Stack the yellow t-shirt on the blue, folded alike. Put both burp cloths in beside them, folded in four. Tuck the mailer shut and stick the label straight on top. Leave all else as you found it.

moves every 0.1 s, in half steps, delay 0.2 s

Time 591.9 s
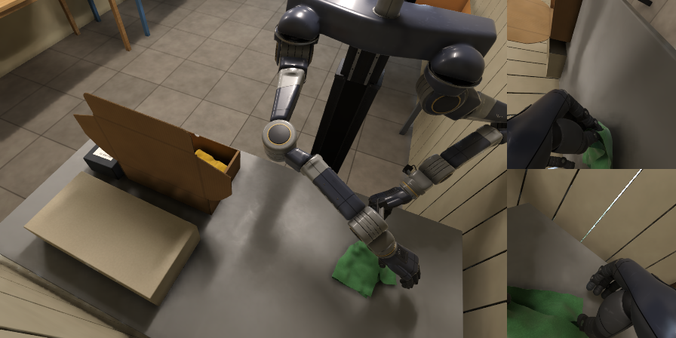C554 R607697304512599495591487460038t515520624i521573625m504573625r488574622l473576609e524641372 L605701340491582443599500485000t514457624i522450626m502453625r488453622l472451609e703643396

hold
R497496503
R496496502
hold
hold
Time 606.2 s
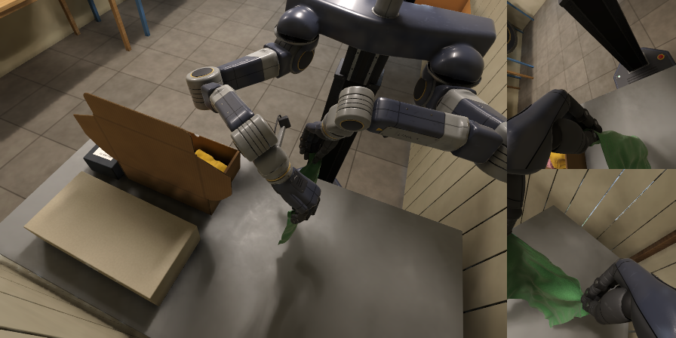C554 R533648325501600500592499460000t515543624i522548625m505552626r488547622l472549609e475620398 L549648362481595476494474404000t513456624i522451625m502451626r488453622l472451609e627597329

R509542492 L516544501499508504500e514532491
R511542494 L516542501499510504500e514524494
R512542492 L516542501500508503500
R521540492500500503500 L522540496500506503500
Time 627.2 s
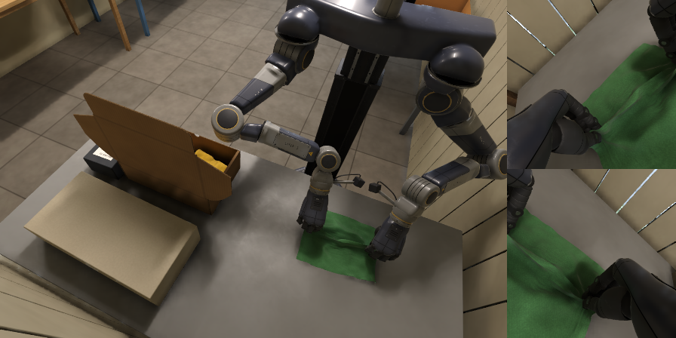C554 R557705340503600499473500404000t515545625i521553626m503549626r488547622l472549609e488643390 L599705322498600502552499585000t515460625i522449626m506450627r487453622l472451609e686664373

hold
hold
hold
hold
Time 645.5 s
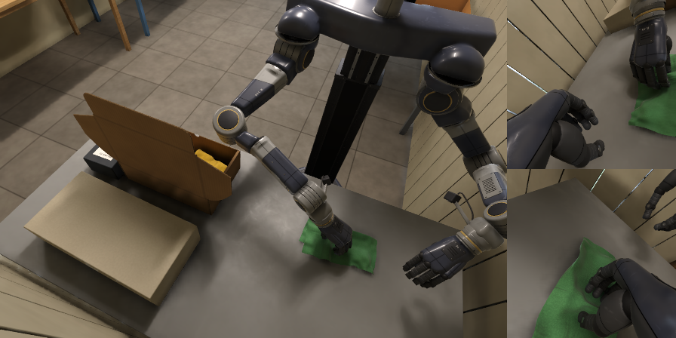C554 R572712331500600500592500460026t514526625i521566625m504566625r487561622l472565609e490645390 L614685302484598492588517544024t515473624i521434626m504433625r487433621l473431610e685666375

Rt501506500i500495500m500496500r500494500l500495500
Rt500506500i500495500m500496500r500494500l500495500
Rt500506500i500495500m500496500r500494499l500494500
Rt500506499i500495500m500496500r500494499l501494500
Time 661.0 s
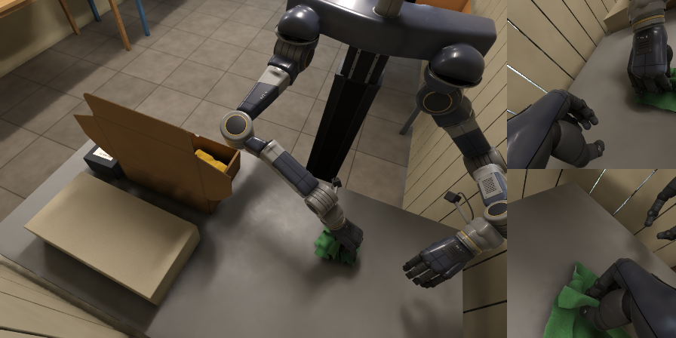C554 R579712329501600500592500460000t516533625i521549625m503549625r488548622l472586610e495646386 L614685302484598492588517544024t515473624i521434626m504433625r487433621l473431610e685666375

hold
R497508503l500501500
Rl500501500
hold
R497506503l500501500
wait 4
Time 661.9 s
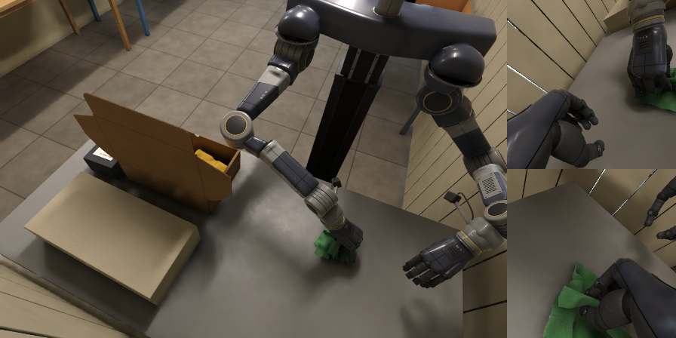C554 R579712329501600500592499460000t516534625i521549625m502548625r488548622l472588610e495647386 L614685302484598492588517544024t515473624i521434626m504433625r487433621l473431610e685666375

hold
R499508504
hold
R497506503
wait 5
R499508504
hold
hold
R497506503
hold
hold
R497494503
R496490504
R497486503
R499482504
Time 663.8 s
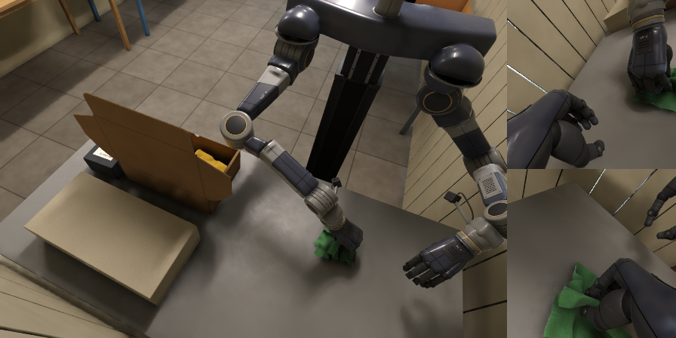C554 R579711330500600500592500460000t516534625i521549625m502548625r488547622l472588610e495646386 L614685301484598492588517544024t515473624i521434626m504433625r487433621l473431610e685666375

R499480504
R497480503499500501500
R497480503
R499480501
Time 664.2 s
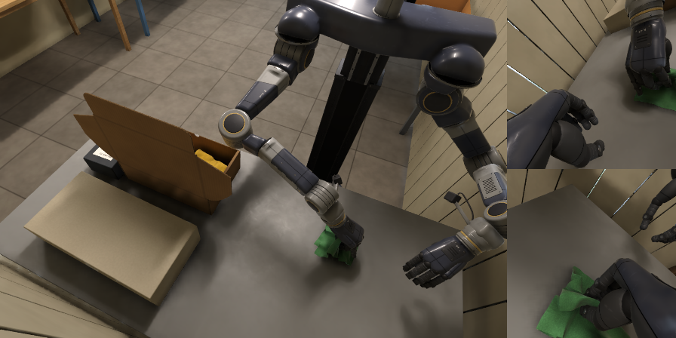C554 R579707330500600500592500460000t516534625i521549625m502548625r488547622l472588610e494644386 L614685302484598492588517544024t515473624i521434626m504433625r487433621l473431610e685666375

R500480503
R499480504
R493476505e493484499
R489472506e490480499
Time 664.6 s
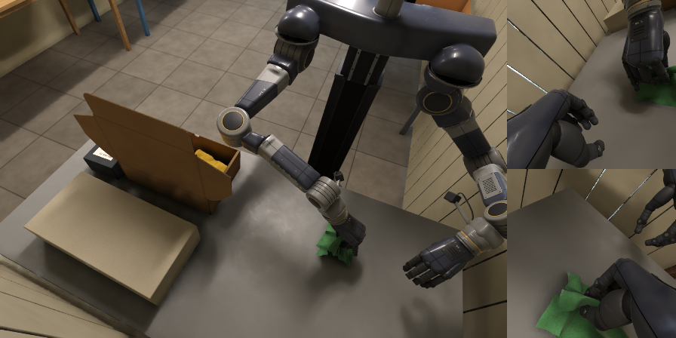C554 R579703330500600500592500460000t516534625i521549625m502548625r488547622l472588610e493642386 L614685301484598492588517544024t515473624i521434626m504433625r487433621l473431610e685666375

R489472506
R489472506
R489470506
R489470506
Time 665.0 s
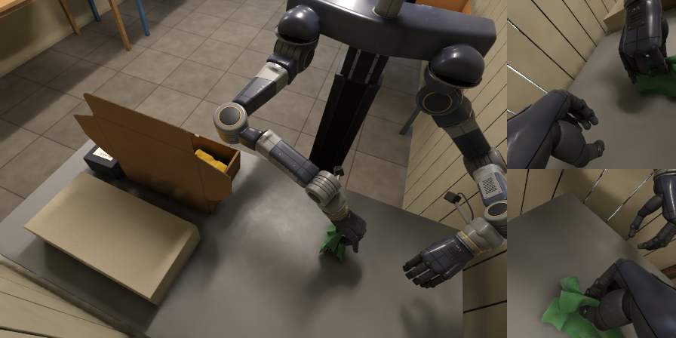C554 R576697331500600500592500460000t516534625i521549625m502548625r488547622l472588610e490639386 L614685302484598492588517544024t515473624i521434626m504433625r487433621l473431610e685666375

R488470505
R489472506
R489472506
R489470506
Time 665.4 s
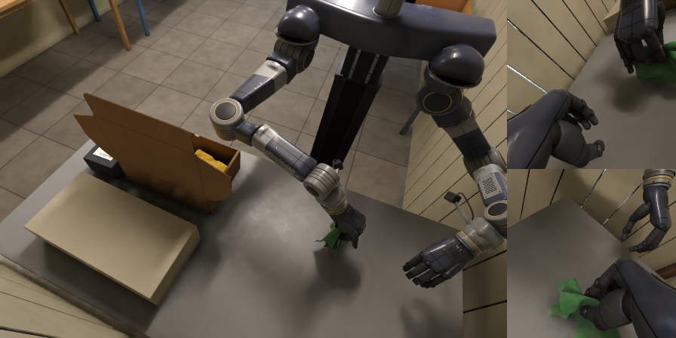C554 R574691331500600500592500460000t516534625i521549625m502548625r488547622l472588610e488636387 L614685302484598492588517544024t515473624i521434626m504433625r487433621l473431610e685666375

R489470506e493482502
R489474506e493480502
R493484505
hold
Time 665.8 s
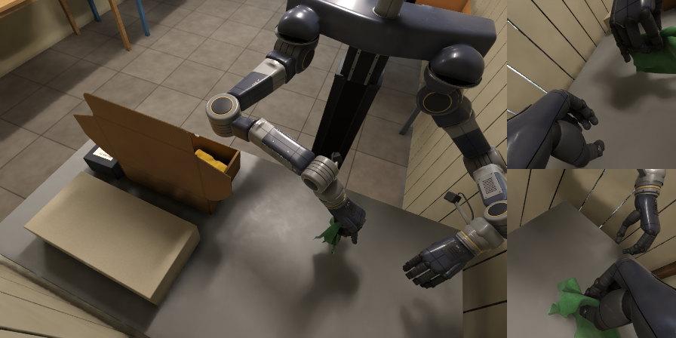C554 R572684332500600500592500460000t516534625i521549625m502548625r488547622l472588610e486632388 L614685302484598492588517544024t515473624i521434626m504433625r487433621l473431610e685666375

hold
hold
hold
hold
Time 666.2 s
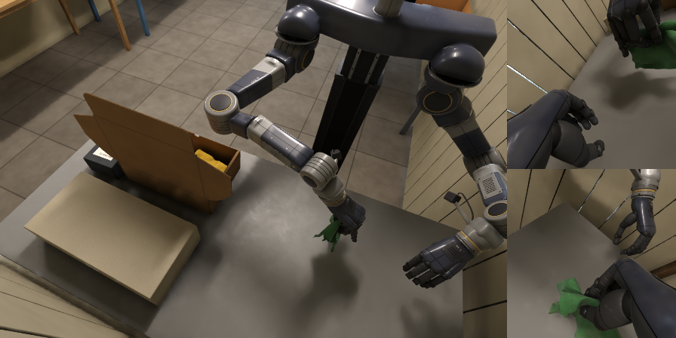C554 R572684332500600500592500460000t516534625i521549625m502548625r488547622l472588610e486632388 L614685301484598492588517544024t515473624i521434626m504433625r487433621l473431610e685666375

hold
hold
hold
hold
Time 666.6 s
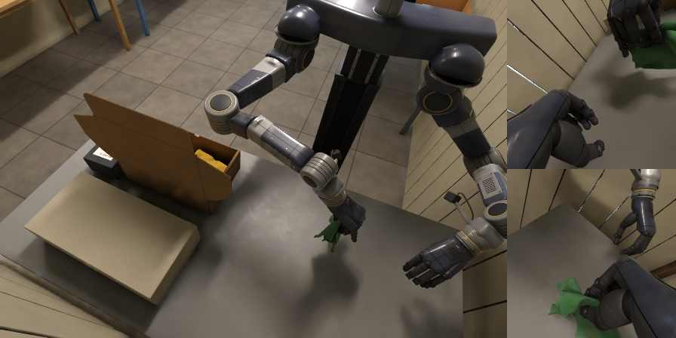C554 R572684332500600500592500460000t516534625i521549625m502548625r488547622l472588610e486632388 L614685302484598492588517544024t515473624i521434626m504433625r487433621l473431610e685666375

hold
hold
hold
R501512501503500508500 L506490503
R506524500506500514500 L513484501
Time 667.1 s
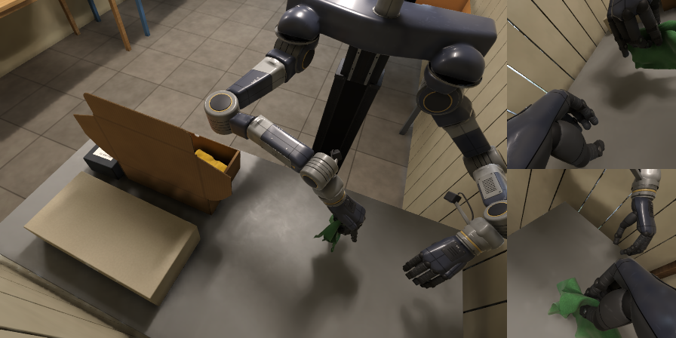C554 R572684332500600500592500460000t516534625i521549625m502548625r488547622l472588610e486632388 L614685302484598492588517544024t515473624i521434626m504433625r487433621l473431610e685666375

R508528500508500515500 L515482498
R508528500507502517500 L515482498
R511528497507500517500 L514482499501500499500
R515526495506500514500 L513482498
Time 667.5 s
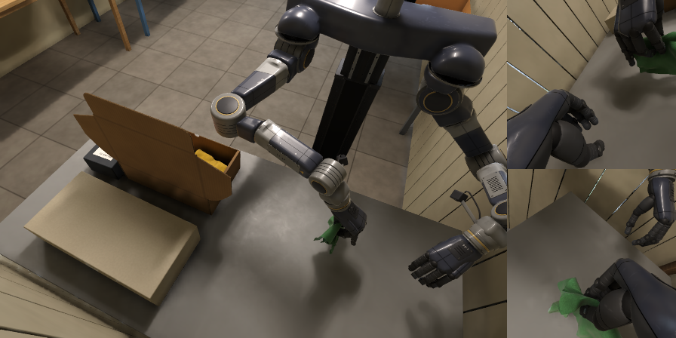C554 R573691332486599506590515460000t516534625i521549625m502548625r488547622l472588610e492630383 L618681301485599492588517544024t515473624i521434626m504433625r487433621l473431610e686664375

R518526495505500512500 L513484498500500497500
R519526493504500514500 L513484498501500496500
R518526495506500514500 L513484498
R519524493506500514500e550494475 L513484498501500499500
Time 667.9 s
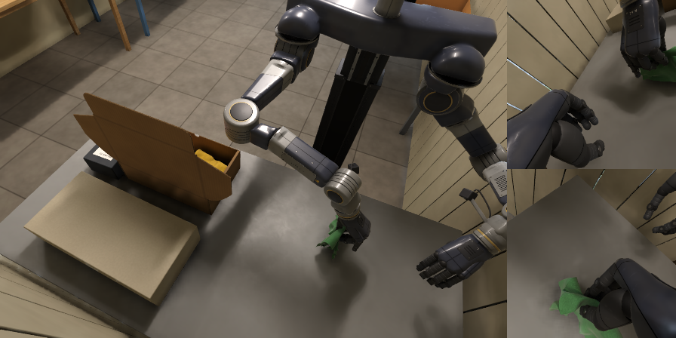C554 R576696330477597510589525461000t516534625i521549625m502548625r488547622l472588610e501630377 L621678300486599493589515544024t515473624i521434626m504433625r487433621l473431610e688661373

R522522493503500511500 L511484499501500496500
R525520490502500510500 L510486501
R528520490505500510500 L510488501501500499500
R528520490505500510500 L511488499503500497500
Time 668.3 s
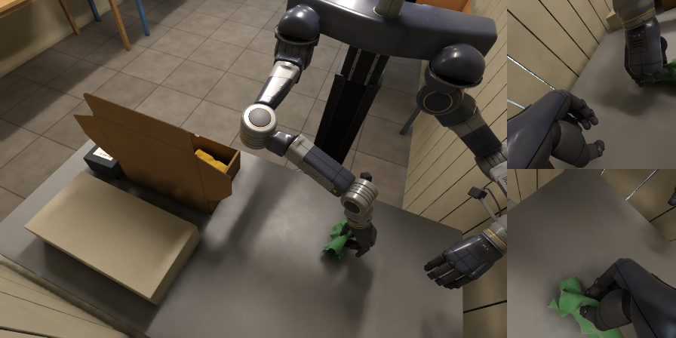C554 R581701328469594514586534462000t516534625i521549625m502548625r488547622l472588610e511630372 L624675299488599494589513544024t515473624i521434626m504433625r487433621l473431610e689658372

R528520490503500508500 L510486498
R528520490503500508500 L508486500500500497500
R525514493502500507500 L509488502500500497500
R521510495500500506500 L506490503
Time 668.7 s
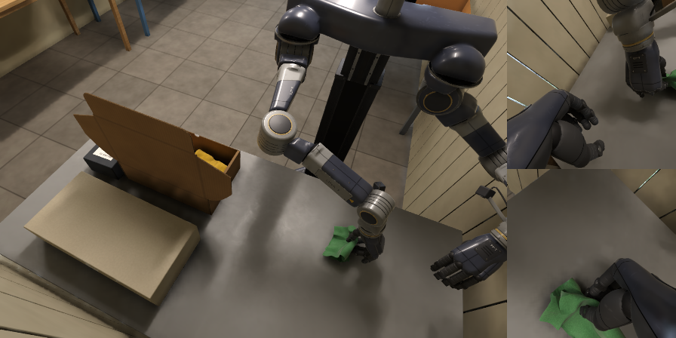C554 R587706325462591518583542464000t516534625i521549625m502548625r488547622l472588610e524632369 L626672298490599495589511544024t515473624i521434626m504433625r487433621l473431610e690656371

R517508493 L507492501501500499500
R517508493500500503500 L506492500
R519506493502500504500 L506490500
R518506495502500504500 L506490503500500497500
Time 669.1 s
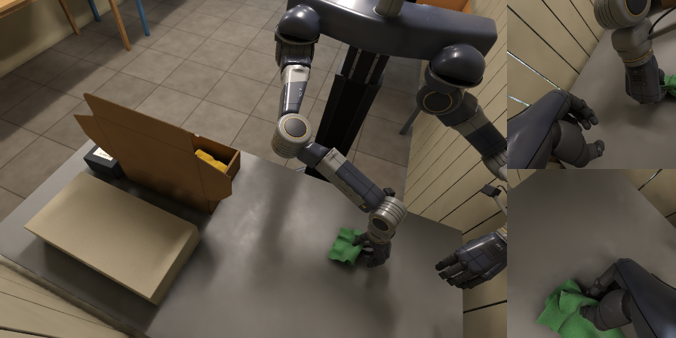C554 R592708324459589519582545464000t516534625i521549625m502548625r488547622l472588610e532633369 L628671298491600496589509544024t515473624i521434626m504433625r487433621l473431610e691654370

R510504498 L503494503
L500498503500500500500
R499498501 L497498503
L497498503
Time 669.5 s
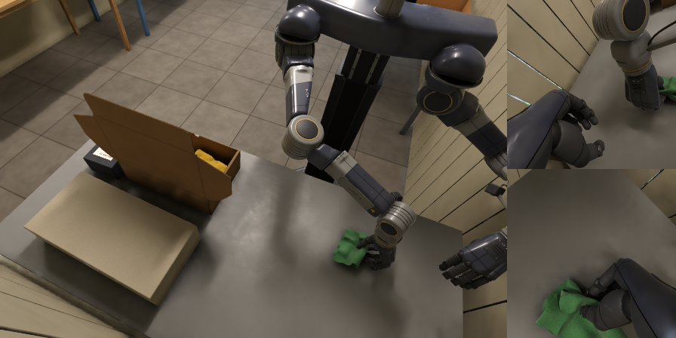C554 R594709322457588519581547464000t516534625i521549625m502548625r488547622l472588610e537633369 L629670298492600496589509544024t515473624i521434626m504433625r487433621l473431610e691653370

hold
hold
Rt504535484i498481491m503492496r499502500l500499500
Rt501519493i499495497m502502499r499509501l500495501
Rt500500498i500511500m500516501r499513501l501485500
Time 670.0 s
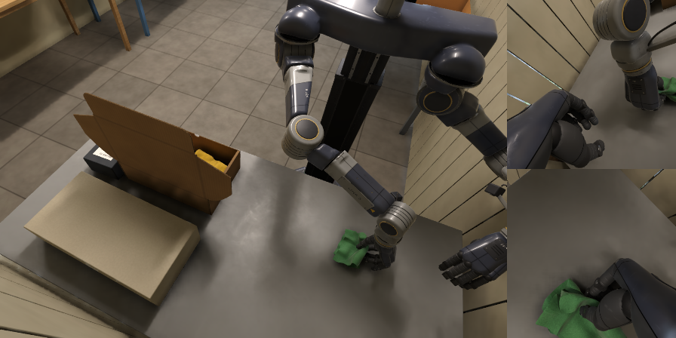C554 R594709322457588519581547464000t516534625i521550625m503548625r488547622l472587610e537633369 L629670298492600496589509544024t515473624i521434626m504433625r487433621l473431610e691654370

Rt499492500i500516501m499520502r499516500l502483499
R500498503t499488501i500518500m500514499r500509500l501492498
R500498503500498500500i500509500m501506499r500504499l499501499
Rt500497500i500502499m500501499r501504499l499501499
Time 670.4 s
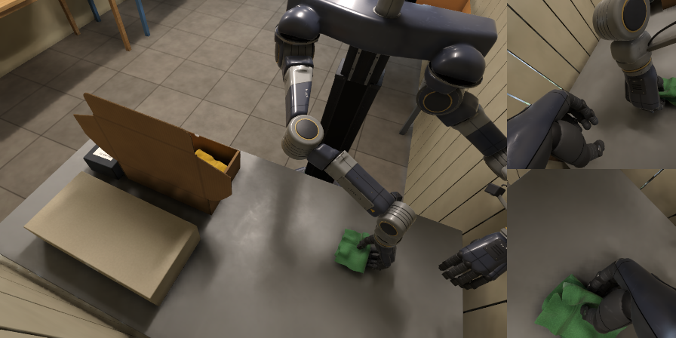C554 R594709322457588519581547464025t515527624i521568626m504568626r487564622l473570610e537633369 L629670298492600496589509544024t515473624i521434626m504433625r487433621l473431610e691654370

hold
Rm500499500
R500498503
R503498500497500495500
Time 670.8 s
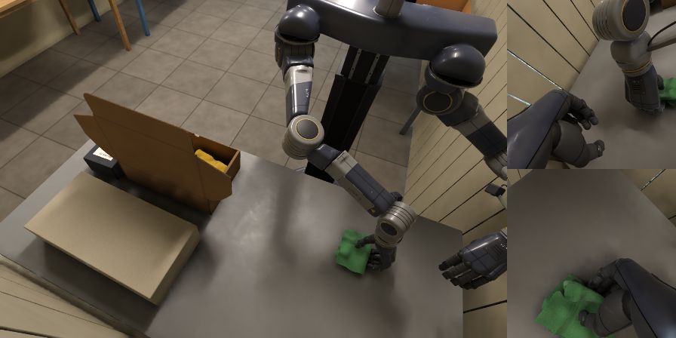C554 R594709322457588519581547465027t515526624i521567625m504568625r488567621l472570609e537633369 L629670298492600496589509544024t515473624i521434626m504433625r487433621l473431610e691654370

R506498500495500490500e487498499
R506500500495500488500
R507498498494500486500
R510498498494500486500
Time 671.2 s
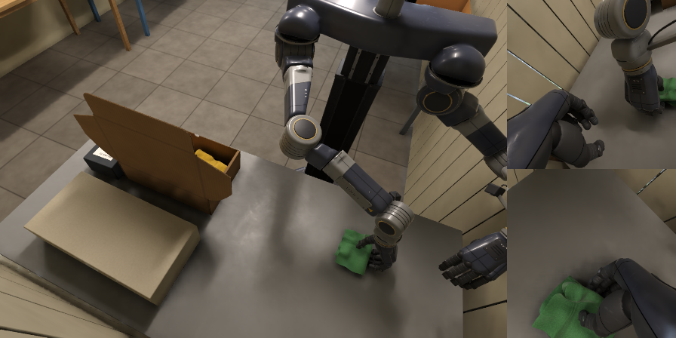C554 R596710321464592516584540464026t515526624i521567625m504567625r488567621l472570609e534633369 L629670298492600496589509544024t515473624i521434626m504433625r487433621l473431610e691654370

R513500498494500486500
R515500498494500486500
R515498495494500486500
R515498495494500486500
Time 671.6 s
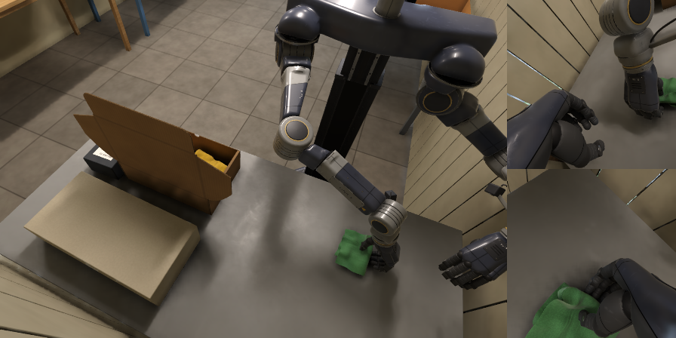C554 R600710320474596512588529462026t515526624i521567625m504567625r488567621l472570609e531636369 L629670298492600496589509544024t515473624i521434626m504433625r487433621l473431610e691654370

R515498495494500486500
R515498495494500489500
R515498495495500490500
R518498495497500492500
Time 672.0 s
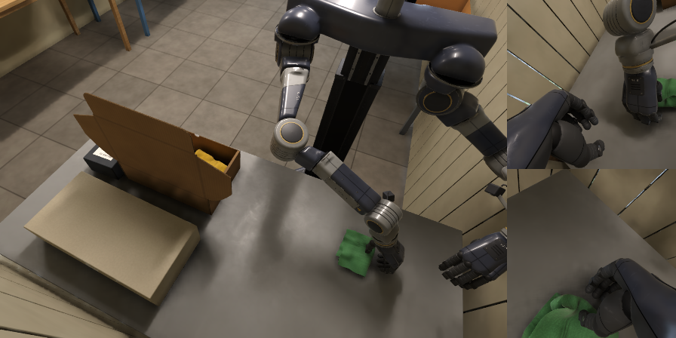C554 R604710318483598507590519461026t515526624i521567625m504567625r488567621l472570609e529638370 L629670298492600496589509544024t515473624i521434626m504433625r487433621l473431610e691654370

R517498496497500492500
R517498496497500492500
R515498495497500492500
R517498493497500492500e510502501
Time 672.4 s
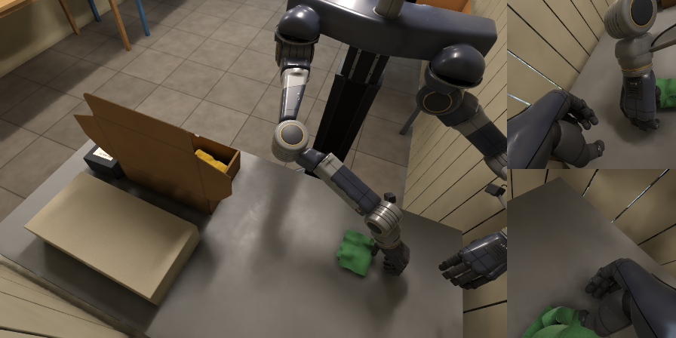C554 R608710317488599505591513461026t515526624i521567625m504567625r488567621l472570609e530640370 L629670298492600496589509544024t515473624i521434626m504433625r487433621l473431610e691654370

R515494495495502490500
R510480498494500492500
R504468501497500492500
R501460501497500492500
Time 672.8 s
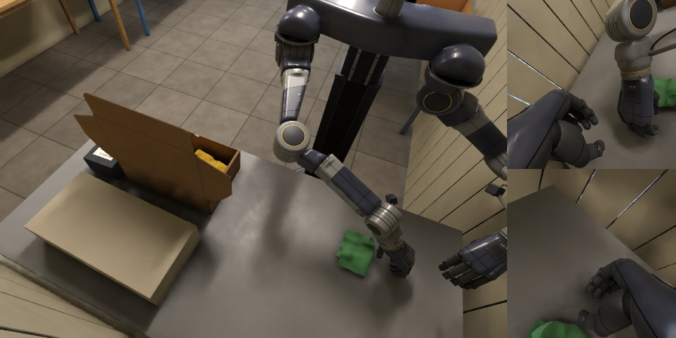C554 R611708315494600502592506460026t515526624i521568625m504567625r488567621l472570609e530640371 L629670298492600496589509544024t515473624i521434626m504433625r487433621l473431610e691654370

R497462503497500492500
R486464506497502495500
R471464509
R464464510500502500500e462478501
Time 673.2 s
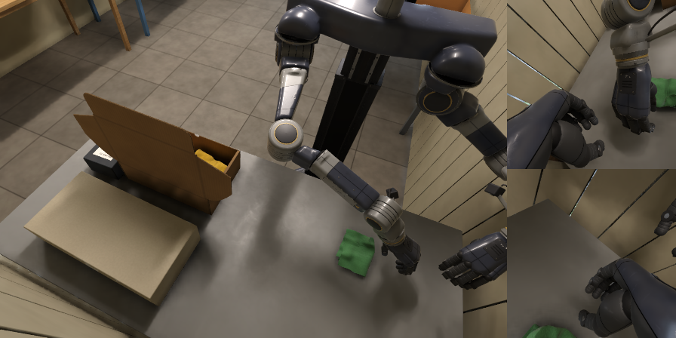C554 R610699315500600500591500459026t515526624i521568625m504567625r488567621l472570609e525638371 L629670298492600496589509544024t515473624i521434626m504433625r487433621l473431610e691654370

R464466510501504501500e465476501 Le504494501
R467466510e465480506
R469468510500502500500
R481480507
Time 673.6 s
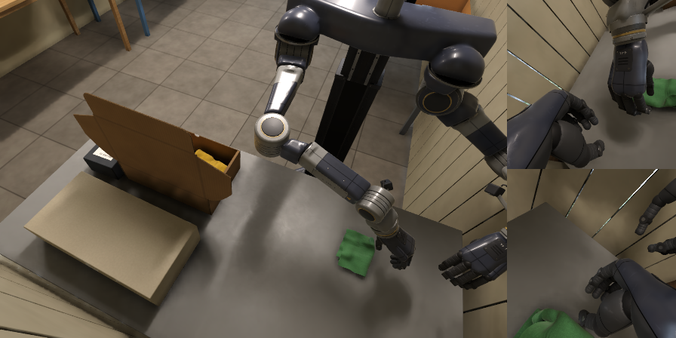C554 R602691317500600500590500457026t515526624i521568625m504567625r488567621l472570609e516634371 L629670298492600496589509544024t515473624i521434626m504433625r487433621l473431610e692653370

hold
hold
hold
R497514506t500493500i500507500m500508500r500508500l500507500
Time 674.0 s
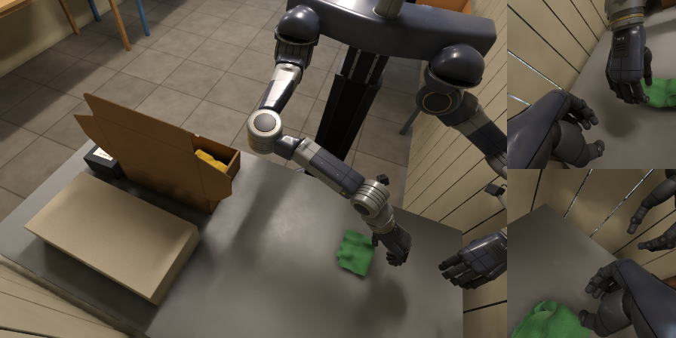C554 R600690317500600500590500457026t515526624i521568625m504567625r488567621l472570609e513633372 L629670298492600496589509544024t515473624i521434626m504433625r487433621l473431610e692653370

R495530506500498500500
R495536506
R495536506500498500500
R495536506500498500500
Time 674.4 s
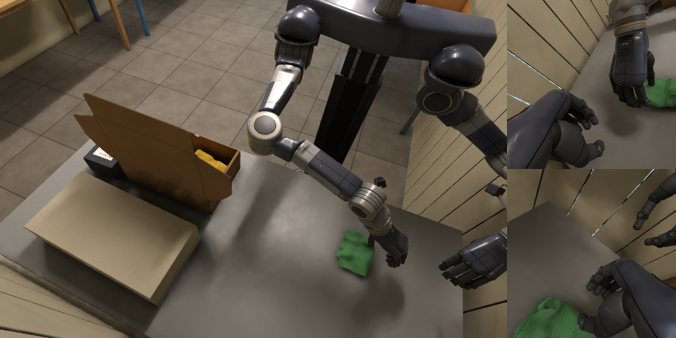C554 R600696318500600500591500458040t515519624i521574625m504575625r488575621l472577609e513636373 L629670298492600496589509544024t515473624i521434626m504433625r487433621l473431610e692653370

R495536506499496499500e502516504
R496530504e503512503
R497524503500500500500e506514503
R500520503
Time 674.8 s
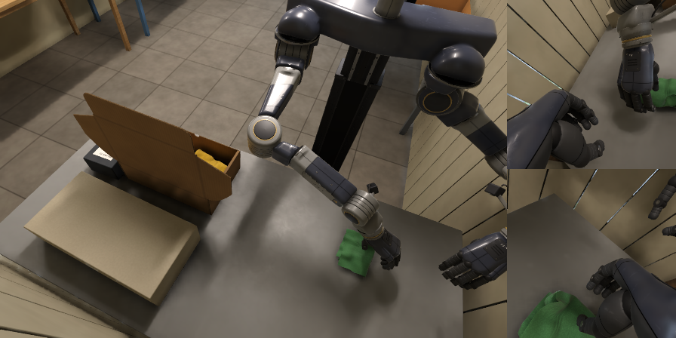C554 R599704318500600500592500460041t515519624i521574625m504575625r488575621l472577609e513640374 L629670298492600496589509544024t515473624i521434626m504433625r487433621l473431610e692653370

R500520503
R500520503
R499518501
R499510501
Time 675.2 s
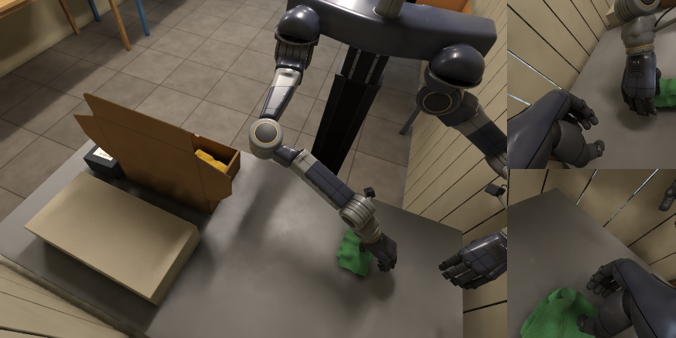C554 R599709319500600500592500460041t515519624i521574625m504575625r488575621l472577609e515643374 L629670298492600496589509544024t515473624i521434626m504433625r487433621l473431610e692653370

hold
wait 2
R499502504
R499506504
hold
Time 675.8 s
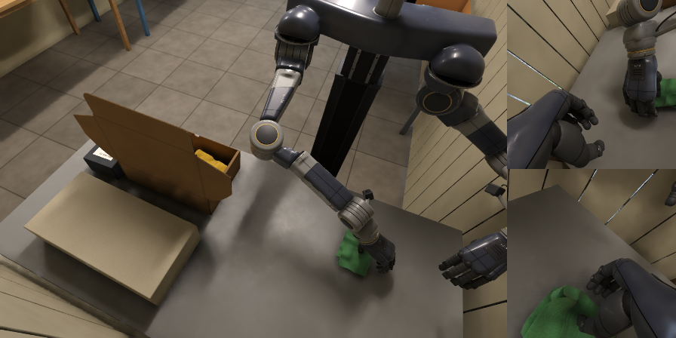C554 R599710318500600500592500460041t515519624i521574625m504575625r488575621l472577609e515644375 L629670298492600496589509544024t515473624i521434626m504433625r487433621l473431610e692653370

R499502501
hold
R500500503
R500502503
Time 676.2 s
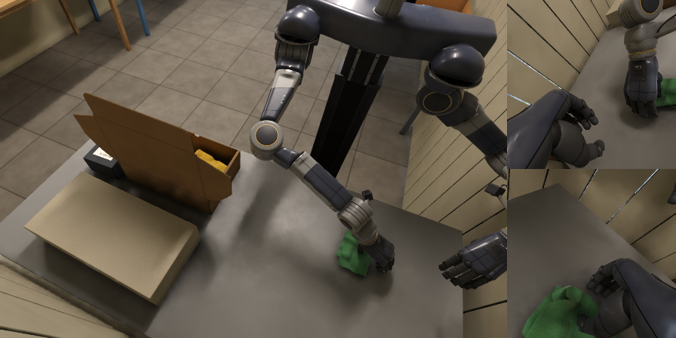C554 R599711319500600500592500460041t515519624i521574625m504575625r488575621l472577609e515645375 L629670298492600496589509544024t515473624i521434626m504433625r487433621l473431610e692653370

R499502501
hold
hold
Rt500504500i500496500m500496500r500496500l500495500
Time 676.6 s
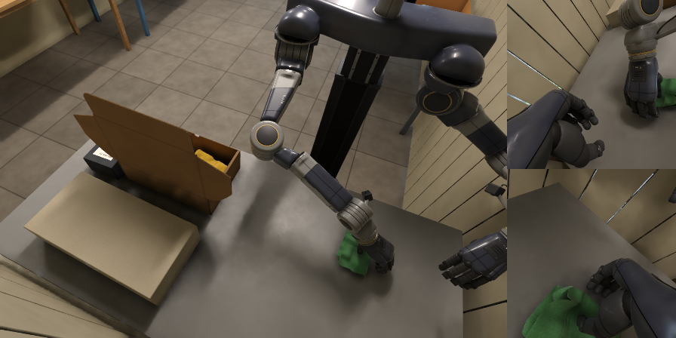C554 R599712319500600500592500460041t515519624i521574625m504575625r488575621l472577609e515645375 L629670298492600496589509544024t515473624i521434626m504433625r487433621l473431610e692653370

Rt500505500m500495500l500494500
Ri500496500m500495500r500496500l500494500
Rt500504500i500496500m500495500r500496500l501495500
Rt500504500i500496500m500495500r500496500l501495500
Rt500504500i500496500m500495500r500496500l500495500
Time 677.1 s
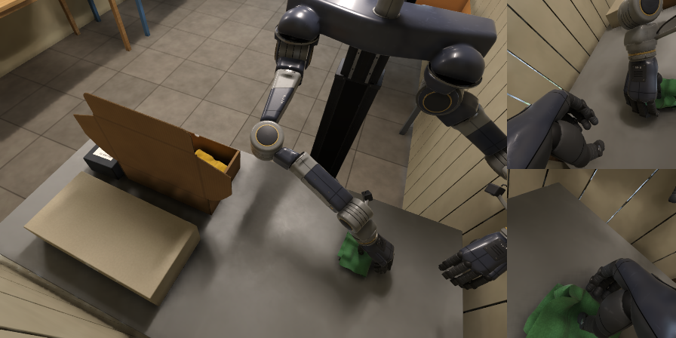C554 R599712318500600500592500460031t515523624i521569625m504569625r488570621l472570609e515645375 L629670298492600496589509544024t515473624i521434626m504433625r487433621l473431610e692653370

R500502503t500504500i500496500m500495500r500496500l500495500
Rt500504500i500496500m500495500r500496500l500495500
Rt500505500i500495500m500495500r500496500l500495500
R500504503t500505500i500495500m500495500r500496500l500495500
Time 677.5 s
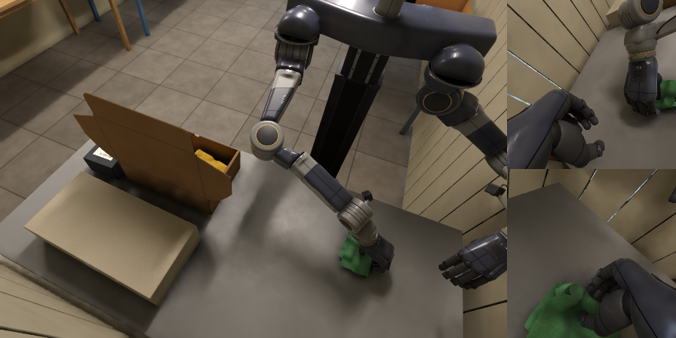C554 R599711318500600500592500460021t515527624i521563625m504562625r488564621l472562609e516645375 L629670298492600496589509544024t515473624i521434626m504433625r487433621l473431610e692653370

Rt500505500i500495500m500495500r500496500l500495500
Rt500505500i500495500m500495500r500496500l500495500
Rt500506500i500495500m500494500r500496500l500495500
Rt500507500i500494500m500494500r500496500l500495500
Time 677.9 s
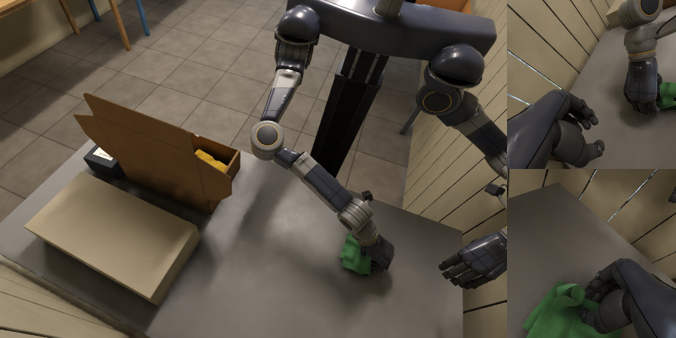C554 R599711318500600500591500460013t515530625i521558626m504556626r488560621l472557609e516645375 L629670298492600496589509544024t515473624i521434626m504433625r487433621l473431610e692653370

R499506504t500502499i500494500m500493499r500496500l500495500
Ri500493499m500493499r500496500l501495500
R497506503i500492498r500496500
R497504503t501513497i500494498m500497498r500492500
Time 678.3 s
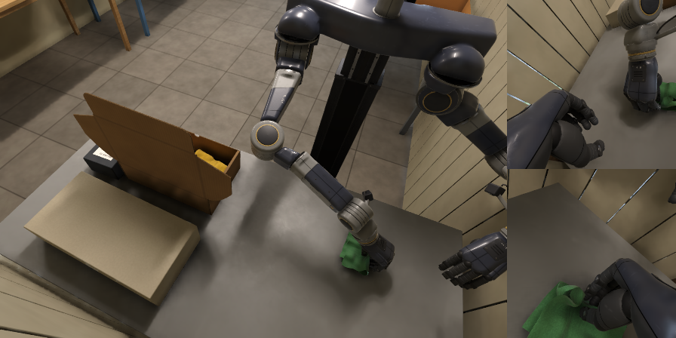C554 R599711318500600500592500460006t514530625i521552626m504550626r488554621l472550609e516645375 L629670298492600496589509544024t515473624i521434626m504433625r487433621l473431610e692653370

Rt503526492i499489495m501495496
R497506503t505537484i498484491m501492494
Rt506536482i498482491m501490494
hold
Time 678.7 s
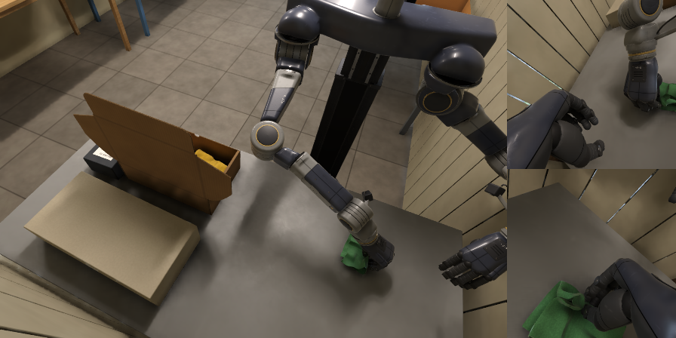C554 R599712318500600500592500460000t514536624i521550625m504550625r488547621l473549609e516645375 L629670298492600496589509544024t515473624i521434626m504433625r487433621l473431610e692653370

R500506503
Rt506535482i498480490
Rm502489494
hold
hold
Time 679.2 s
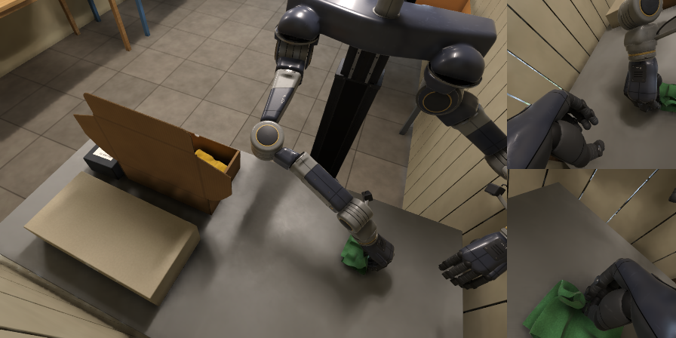C554 R599712318500600500591500460000t514538623i521551626m502550625r488547621l473548609e516645375 L629670298492600496589509544024t515473624i521434626m504433625r487433621l473431610e692653370

Ri498479490
hold
Rm503489495
hold
hold
R499506504t505535482m503489494
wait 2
Rm500488494
